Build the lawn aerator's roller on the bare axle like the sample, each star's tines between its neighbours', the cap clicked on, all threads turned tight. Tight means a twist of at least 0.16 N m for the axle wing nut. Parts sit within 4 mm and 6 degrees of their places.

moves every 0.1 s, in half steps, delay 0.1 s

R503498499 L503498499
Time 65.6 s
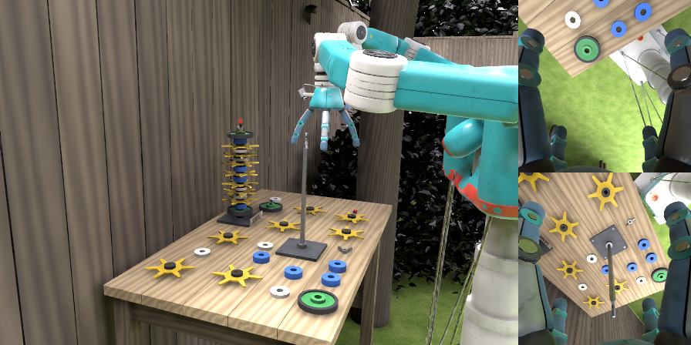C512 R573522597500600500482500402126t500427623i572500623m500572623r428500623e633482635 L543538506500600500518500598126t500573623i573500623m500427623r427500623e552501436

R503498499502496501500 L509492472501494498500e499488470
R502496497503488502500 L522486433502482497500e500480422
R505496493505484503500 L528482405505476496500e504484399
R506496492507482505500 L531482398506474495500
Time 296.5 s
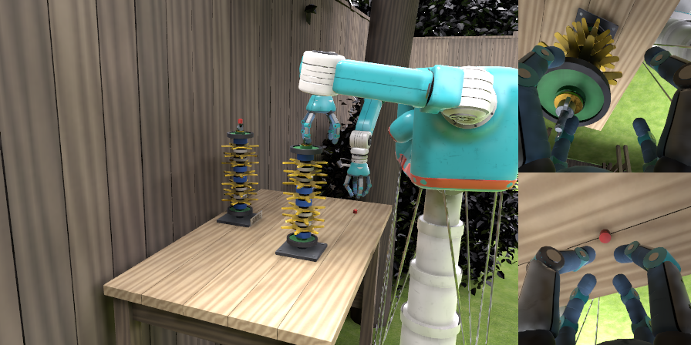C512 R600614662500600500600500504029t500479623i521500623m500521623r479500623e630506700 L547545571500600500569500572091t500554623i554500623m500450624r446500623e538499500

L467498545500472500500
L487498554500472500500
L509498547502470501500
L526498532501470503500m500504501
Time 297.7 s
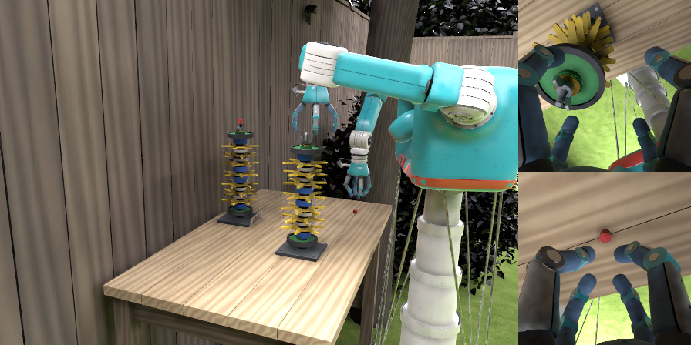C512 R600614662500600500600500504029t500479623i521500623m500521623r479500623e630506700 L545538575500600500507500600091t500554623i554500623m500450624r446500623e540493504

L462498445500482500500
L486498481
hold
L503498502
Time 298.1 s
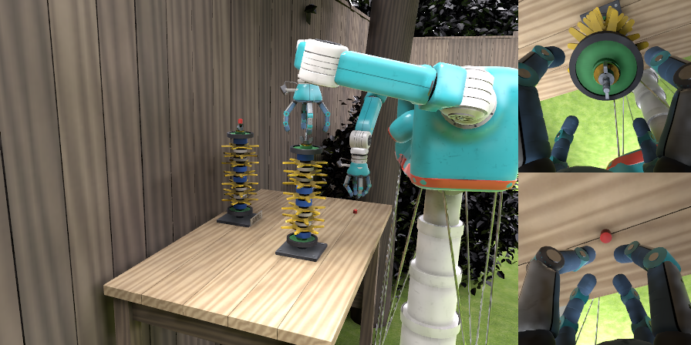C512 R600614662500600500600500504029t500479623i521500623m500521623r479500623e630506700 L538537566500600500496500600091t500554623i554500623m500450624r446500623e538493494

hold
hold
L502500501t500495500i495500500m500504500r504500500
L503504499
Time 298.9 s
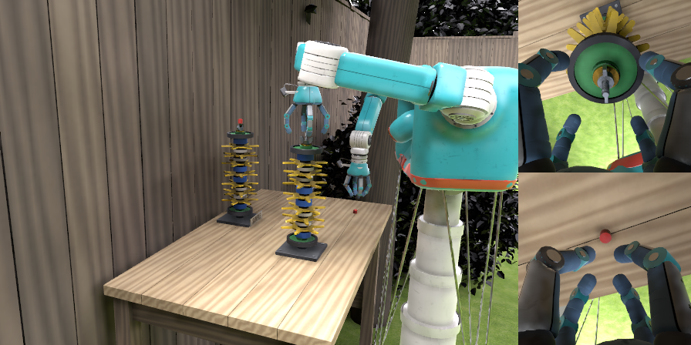C512 R600614662500600500600500504029t500479623i521500623m500521623r479500623e630506700 L538539566500600500495500600081t500549623i549500623m500454623r451500623e538494494

L501508498500498500500t500498500i495500500m500505500r505500500
L501506498t500497500i495500500m500505500r505500500
L501506498500498500500t500495500i495500500m500505500r505500500
L501506498t500495500i495500500m500505500r505500500
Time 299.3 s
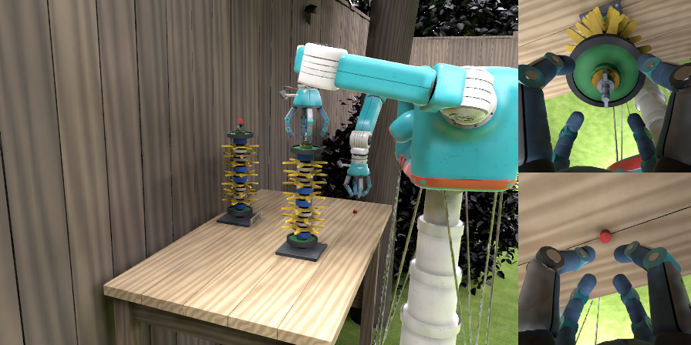C512 R600614662500600500600500504029t500479623i521500623m500521623r479500623e630506700 L538541566500600500494500600073t500546623i543500623m500460623r456500623e538495494

L500506500502498501500t500495500i495500500m500505500r505500500
L502506501t500495500i495500500m500505500r505500500
L503506499500498500500t500495500i495500500m500506500r505500500
L503506499t500495500i495500500m500506500r505500500
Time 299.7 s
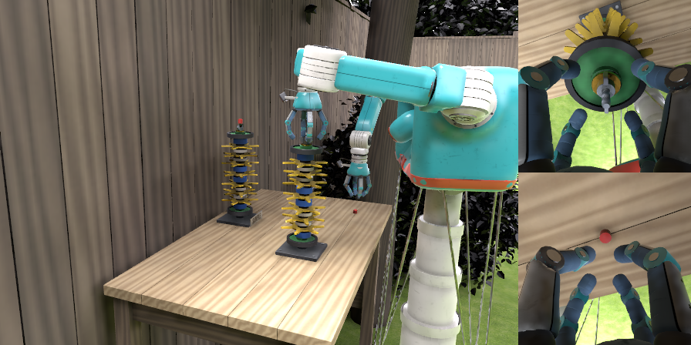C512 R600614662500600500600500504029t500479623i521500623m500521623r479500623e630506700 L538543566500600500492500600062t500540623i538500623m500465623r461500623e537496493

L500506500500498500500t500495500i495500500m500506500r505500500
L500506500t500495500i495500500m500506500r505500500
L501506498500498500500t500495500i495500500m500506500r506500500
L503506499500498500500t500495500i495500500m500506500r506500500
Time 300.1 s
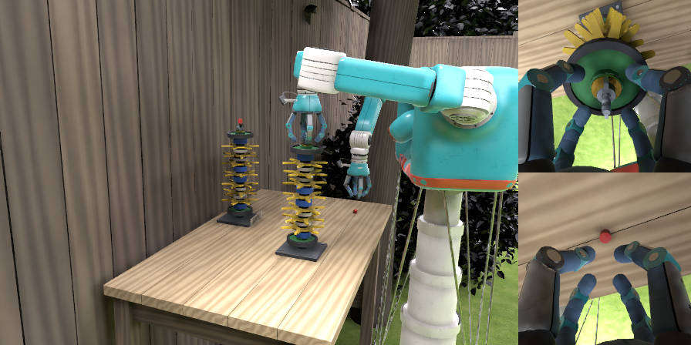C512 R600614662500600500600500504029t500479623i521500623m500521623r479500623e630506700 L538545566500600500491500600049t500534623i532500623m500472623r467500623e537497493

L501502498500498500500t500495500i495500500m500506500r506500500
Lt500495500i495500500m500506500r506500500
Lt500495500i495500500m500506500r506500500
L502498501t500495500i495500500m500506500r506500500
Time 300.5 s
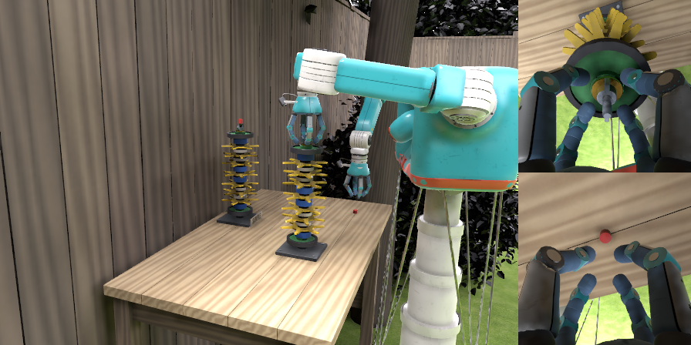C512 R600614662500600500600500504029t500479623i521500623m500521623r479500623e630506700 L538546566500600500490500599036t500528623i527500623m500478624r473500623e537498493

Lt500495500i495500500m500506500r506500500
L502498501500506500500t500495500i495500500m500506500r506500500
L501498498500538500500t500495500i495500500m500506500r506500500
L501498498500572500500t500495500i495500500m500506500r506500500
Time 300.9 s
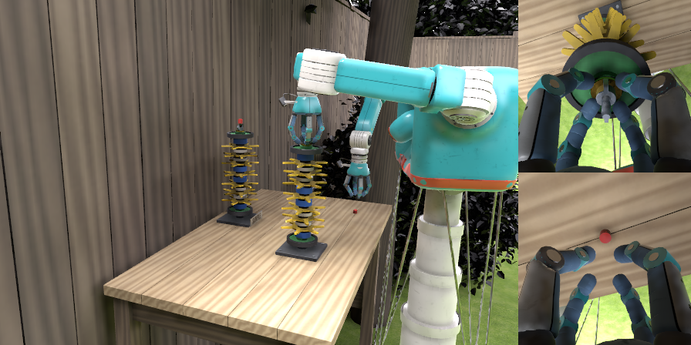C512 R600614662500600500600500504029t500479623i521500623m500521623r479500623e630506700 L538546566500600500496500600024t500522623i522500623m500484624r480500624e537498494

L503496499500588500500t500495500i494500500r506500500
L502496501500592500500t500495500i494500500m500501499r501500499
L500498500500592500500t500495500i494500500
L500498500500590500500t500495500i494500500
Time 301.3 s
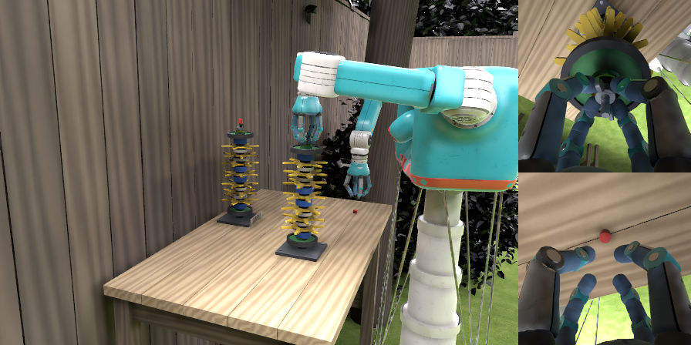C512 R600614662500600500600500504029t500479623i521500623m500521623r479500623e630506700 L538546566500600500558500582017t500516623i516500624m500485625r482500624e537499494

L501498498500590500500t500499500i494500500
L501498498500590500500t500500499i495500499
L501500498500592500500t500492496i489500494m500512494r511500495
L501500498498590499500t500485492i480500487m500521488r520500489
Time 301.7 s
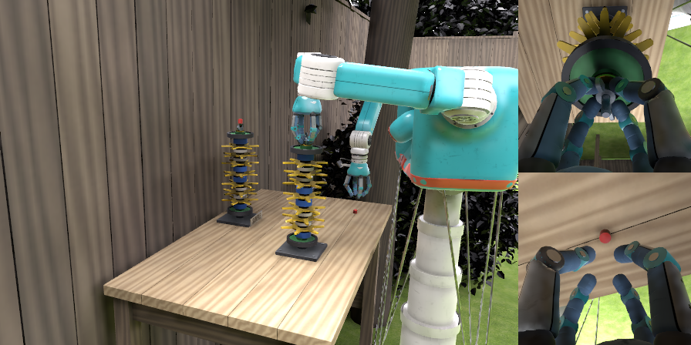C512 R600614662500600500600500504029t500479623i521500623m500521623r479500623e630506700 L538546566500600500596500527016t500516624i514500625m500486624r481500623e537500494

L502498497498580499500t500480489i473500481m500526483r527500484
L502498497500566500500
L499498497500540500500
Lt500483490r524500486
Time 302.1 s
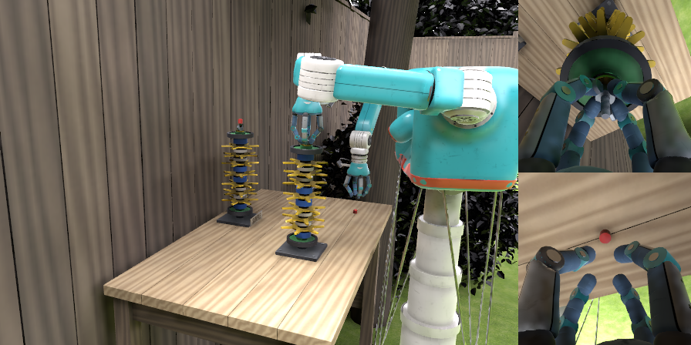C512 R600614662500600500600500504029t500479623i521500623m500521623r479500623e630506700 L538546566500600500597500474012t500513623i513500623m500488623r484500622e537502494

hold
hold
Lt500491496i486500493m500513493r513500494
Lt500499500i499500500m500501500r501500500
Lt500501500i501500500m500499500r499500500
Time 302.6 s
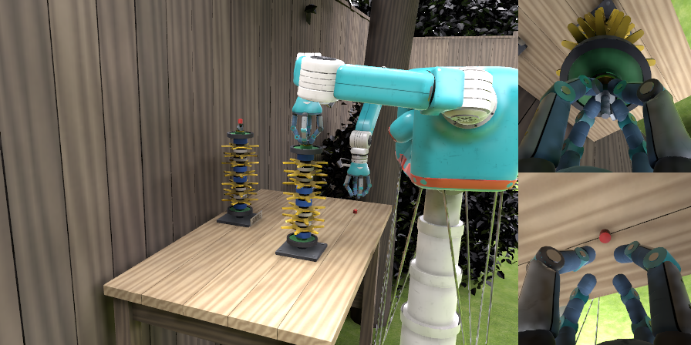C512 R600614662500600500600500504029t500479623i521500623m500521623r479500623e630506700 L538546566500600500596500473012t500514623i513500624m500488623r483500623e537502494

Lt500503500i502500500m500497500r498500500
Lt500504499i503500499m500497499r496500499
L501498498t500508499i510500499m500490499r491500499
Lt500511500i515500499m500487500r485500500
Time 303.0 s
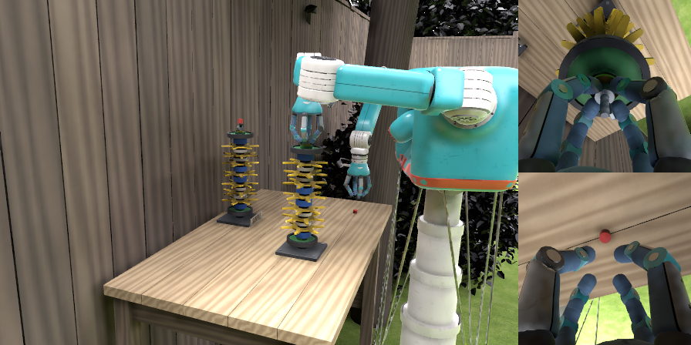C512 R600614662500600500600500504029t500479623i521500623m500521623r479500623e630506700 L538546566500600500596500473019t500517623i515500623m500485623r482500622e537502494

Li517500499r482500501
Lt500505500i516500500r483500501
Li507500500m500497500r496500501
Li499500501r505500500
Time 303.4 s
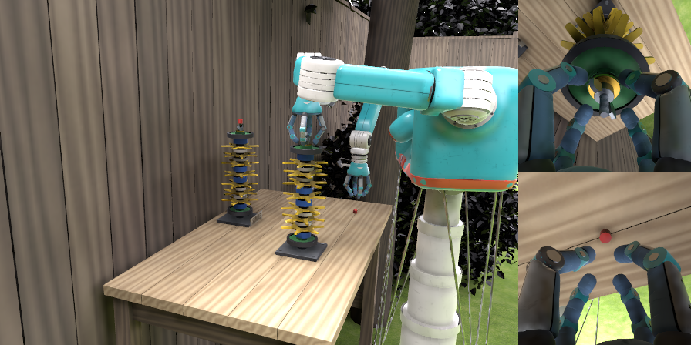C512 R600614662500600500600500504029t500479623i521500623m500521623r479500623e630506700 L538546566500600500596500471040t500527623i531500622m500473623r465500623e537502494

Li495500501r508500500
hold
hold
hold
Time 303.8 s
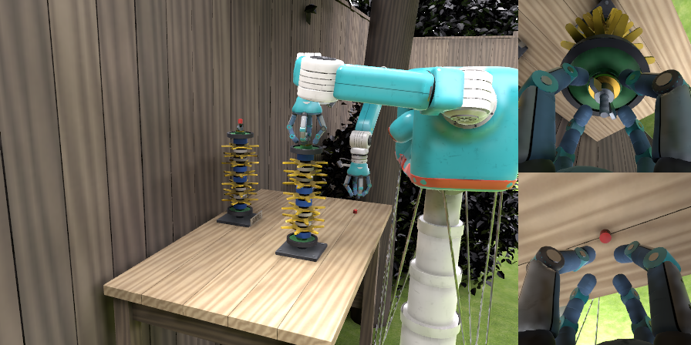C512 R600614662500600500600500504029t500479623i521500623m500521623r479500623e630506700 L538546566500600500596500471041t500527623i528500623m500473623r472500623e537502494

hold
L501498498500478500500
L501498498500436500500
L502498501500430500500
L502496501500464500500
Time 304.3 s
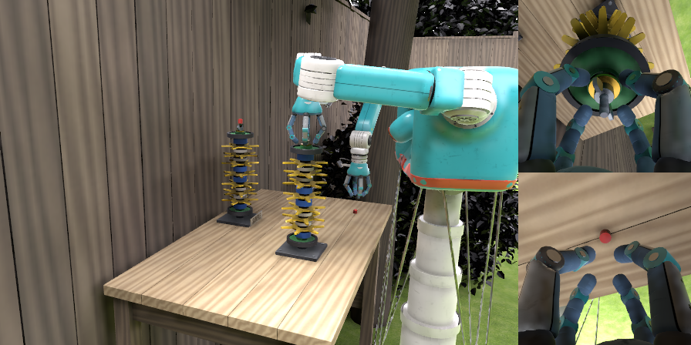C512 R600614662500600500600500504029t500479623i521500623m500521623r479500623e630506700 L538546566500600500600500492041t500527623i527500623m500473623r473500623e537501494

hold
hold
L501498498
R499518502
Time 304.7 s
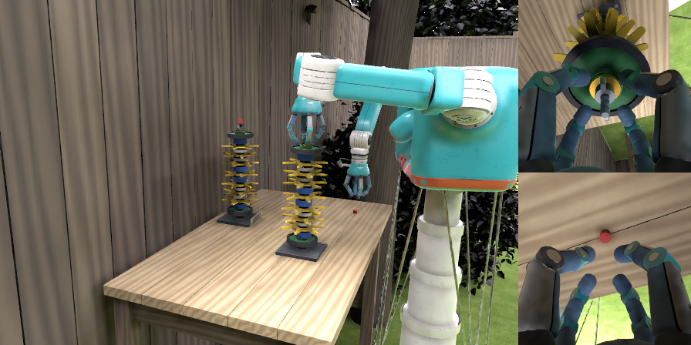C512 R600614662500600500600500504029t500479623i521500623m500521623r479500623e630506700 L538546566500600500600500508041t500527623i527500623m500473623r473500623e537501494

R495554507
R495572507
R498568503
R500548500500500500500e474538492
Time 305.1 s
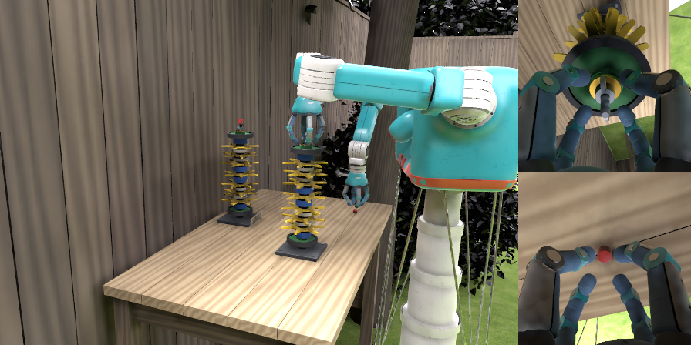C512 R599626663500600500600500504029t500479623i521500623m500521623r479500623e626513699 L538546566500600500600500508041t500527623i527500623m500473623r473500623e537501494

R503520499
hold
hold
hold
R500498500t500505500i495500500m500496500r505500500
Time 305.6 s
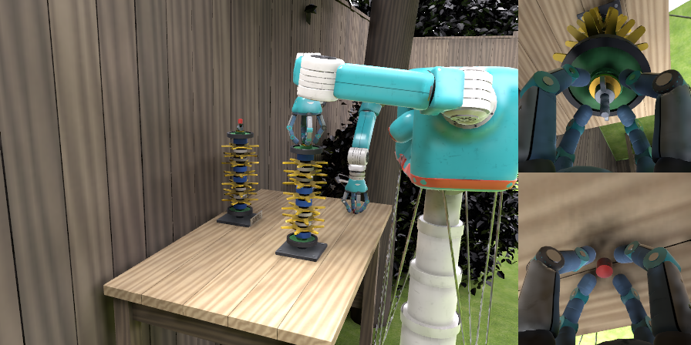C512 R599631663500600500600500504029t500479623i521500623m500521623r479500623e623518698 L538546566500600500600500508041t500527623i527500623m500473623r473500623e537501494

hold
Rt500505500i495500500m500496500r506500500
Rt500505500i494500500m500495500r506500500
Rt500505500i494500500r506500500
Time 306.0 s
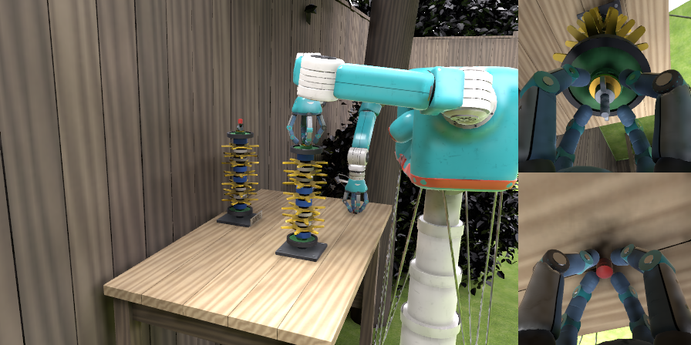C512 R599631663500600500600500504020t500484623i517500623m500518623r483500624e622518698 L538546566500600500600500508041t500527623i527500623m500473623r473500623e537501494

Rt500505500i494500500m500495500r506500500
Rt500505500i494500500m500495500r506500500
Rt500506497i490500495m500491496r510500495
Rt500519487i472500479m500474481r528500479
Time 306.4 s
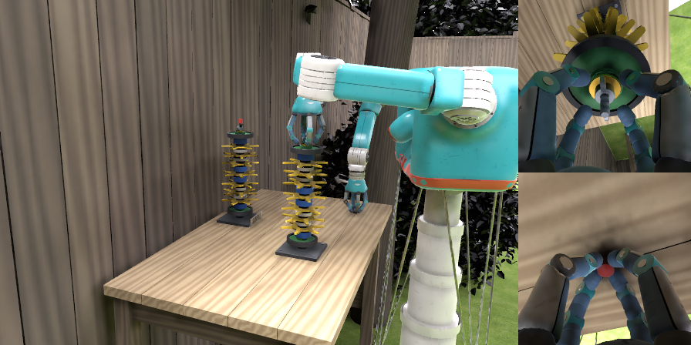C512 R599631663500600500600500504013t500488624i513500625m500515624r487500625e622518698 L538546566500600500600500508041t500527623i527500623m500473623r473500623e537501494

Rt500529476i460500461m500461464r540500461
Rt500531473i458500455m500459458r541500455
Rt500529474i459500456r540500457
hold
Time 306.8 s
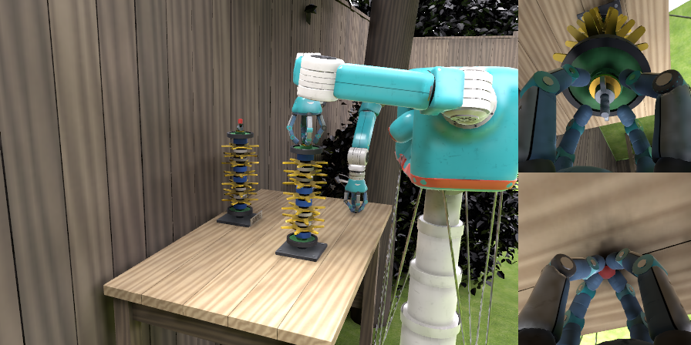C512 R599631663500600500600500504009t500491622i512500623m500513622r490500622e622518698 L538546566500600500600500508041t500527623i527500623m500473623r473500623e537501494

Rt500528476r539500459
hold
R502490501 L501474498
R502478501 L499430497
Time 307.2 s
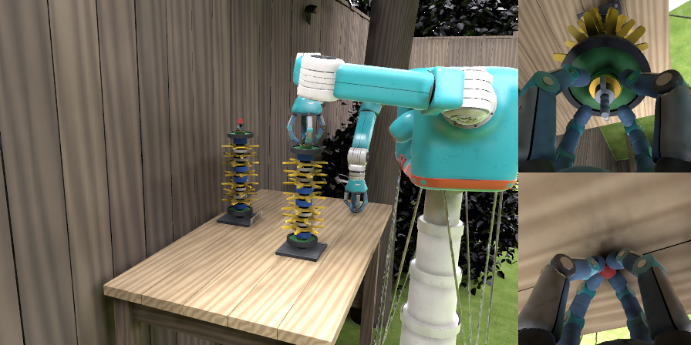C512 R599631663500600500600500504009t500492621i512500623m500514622r490500622e622518698 L538546566500600500600500508041t500527623i527500623m500473623r473500623e537501494

R501470498 L491420474498508499500
R501468498 L480446438497520498500e504456447
R501470498 L469476411495526494500e504470423
R500468500 L463488402495530494500e508474421
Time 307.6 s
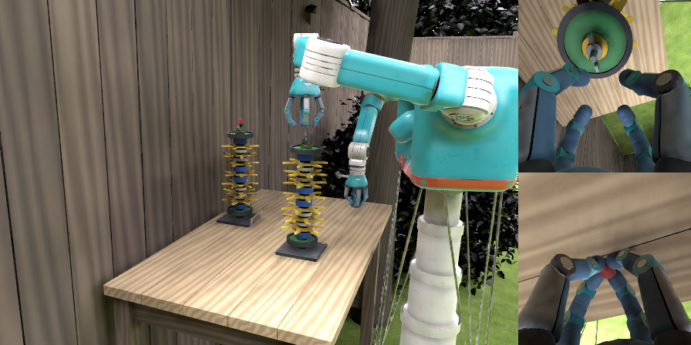C512 R599625663500600500600500504009t500492621i512500623m500514622r490500622e625514699 L534533557501600498600499498041t500527623i527500623m500473623r473500623e538493488

R502468501 L464500403492530494500e510488422
R503470499 L466510404492530494500e508506431
R501470498i459501455m501459458r539501460 L466522404492530494500e510520429
R500470500 L465530406492530497500e512516436
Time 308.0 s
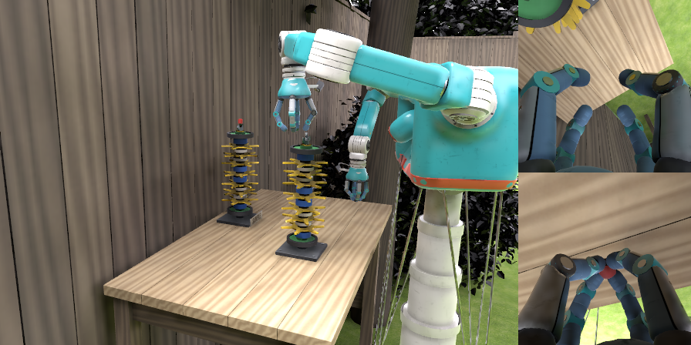C512 R599619663500600500600500504009t500492621i512500623m500514622r490500622e627509699 L526534535505600492597493476041t500527623i527500623m500473623r473500623e539490471

R500468500 L466536411492528497500e518502438
R503468499 L468542413492528497500e519504443
R503470499 L469544414492528497500e518512449
R500470500 L469548414492528497500e519522447
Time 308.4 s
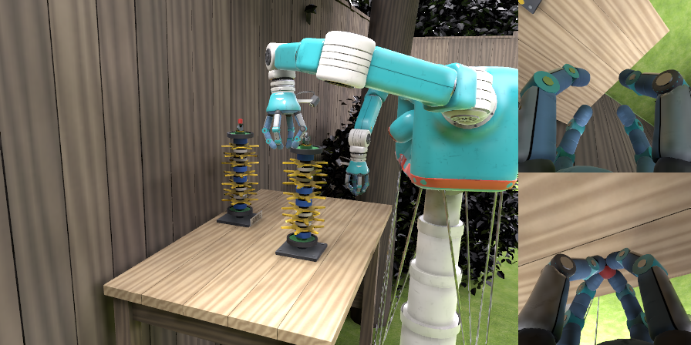C512 R600612663500600500600500504009t500492621i512500623m500514622r490500622e630505700 L518543515505599486589489456041t500527623i527500623m500473623r473500623e543492457

R500468500 L468550415494526498500
R503468499t500527477i459501455m501459457r539501460 L470552416493526500500
R503470499i459501455m501459457r539501460 L471552418493526500500
R500470500i459501454m501459457r539502460 L471552418491528499500
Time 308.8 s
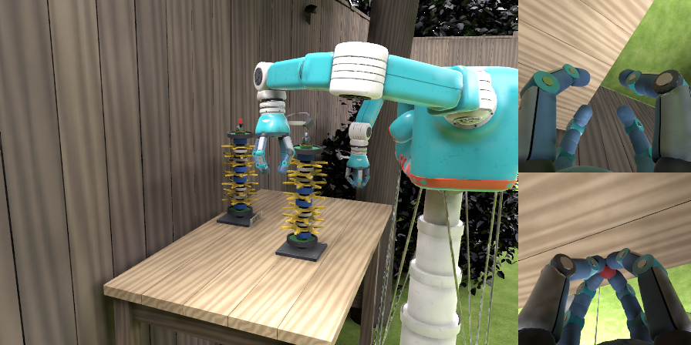C512 R600606663500600500600500504009t500492621i512500623m500514622r490500622e634501699 L511555496502598480578486440041t500527623i527500623m500473623r473500623e547497447

R500476500i459501454m501459457r539502460 L476538435493522500500
Ri459501455m501459457r539502460 L490516469
R502496501i459502455m501459457r539502460
Ri459502455m501459457r539502460
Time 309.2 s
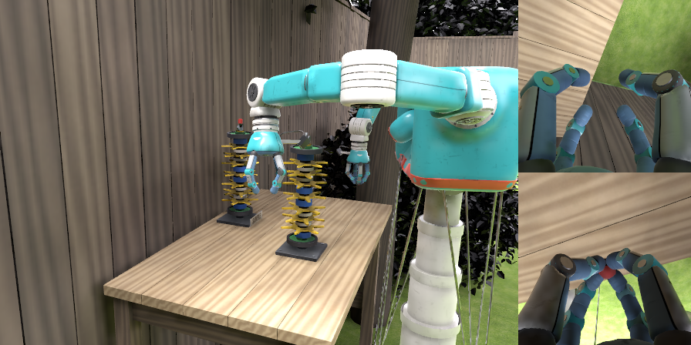C512 R599602663500600500600500504009t500492621i512500623m500514622r490500622e637498699 L507562485500597476570483431041t500527623i527500623m500473623r473500623e550501441

Ri459502455m501459457r539502460
Ri459502455m501459457r539502461
Ri459502455m501459457r539502461 L502496501
R500500500i459502455m501459457r539502461
Rt501527478i459502455m501459456r539502461 L502496501
Rt501527478i459502455m501459456r539502461
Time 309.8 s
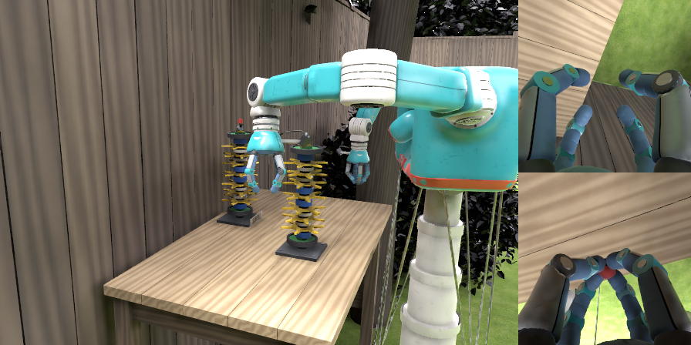C512 R599602663500600500600500504009t500492621i512500623m500514622r490500622e637498699 L507562485500597476571483431041t500527623i527500623m500473623r473500623e550501441

Rt501527478i459502455m501459456r539502461 L502498501
Rt501527478i459502455m501459456r539502461
R497492498t501527478i459502454m501459456r539502461
R471466492500498500500t501527478i459502454m501459456r539502461
R441436487t501527478i459502454m501459456r539502461
